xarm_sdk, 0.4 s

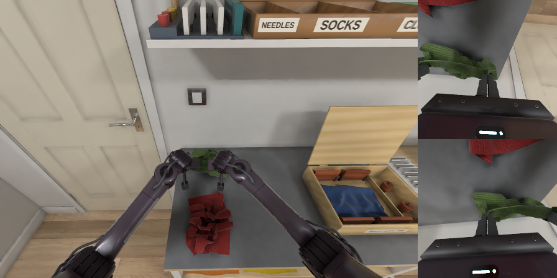R 653 -51 905, 56 0 -83, 0 100 0, 2. L 656 96 914, 58 0 -81, 0 100 0, 2. Base. Head 0 42. Camera 140 0 1547, 74 0 -67, 0 -100 0
right.set_servo_cartesian([653.3, -51.2, 905.0, 179.9, 34.2, 179.9])
right.set_gripper_position(17)
left.set_servo_cartesian([656.2, 95.7, 914.4, -179.8, 35.5, -179.7])
left.set_gripper_position(17)
base.move(0.0, 0.0, 0.0)
head.move(-0.1, 42.0)

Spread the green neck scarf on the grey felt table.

right.set_servo_cartesian([669.1, -55.5, 960.7, 179.9, 41.1, 179.9])
right.set_gripper_position(0)
left.set_servo_cartesian([671.2, 92.3, 970.2, -179.7, 41.9, -179.6])
left.set_gripper_position(0)
base.move(0.0, -0.2, 0.0)
